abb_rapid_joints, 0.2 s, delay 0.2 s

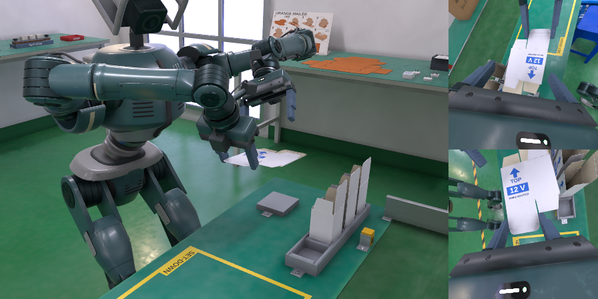R joints 116 33 -110 80 -40 75 -66, 503 -93 213, -13 50 -86, 97 25 0, 61. L joints 112 45 -93 119 -97 51 2, 471 36 257, 51 -56 -65, -86 -29 -43, 110. Torso joints 255. Base. Camera 1119 -759 589, -65 66 -36, 71 70 1
T_ROB_R: MoveAbsJ [115.7,33.4,-110.4,79.6,-39.7,75.0,-66.2], vmax, fine, tool0;
T_ROB_R: g_MoveTo 61.1;
T_ROB_L: MoveAbsJ [111.9,45.3,-92.7,119.4,-96.7,50.7,1.8], vmax, fine, tool0;
T_ROB_L: g_MoveTo 110.0;
Set_torso [255.2];
Set_base [0.0,0.0,0.0];

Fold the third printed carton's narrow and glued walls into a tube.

T_ROB_R: MoveAbsJ [118.0,32.3,-111.4,74.6,-38.3,80.1,-68.6], vmax, fine, tool0;
T_ROB_R: g_MoveTo 57.7;
T_ROB_L: MoveAbsJ [111.3,44.5,-92.8,119.2,-99.0,49.4,3.4], vmax, fine, tool0;
Set_base [0.0,0.1,0.0];
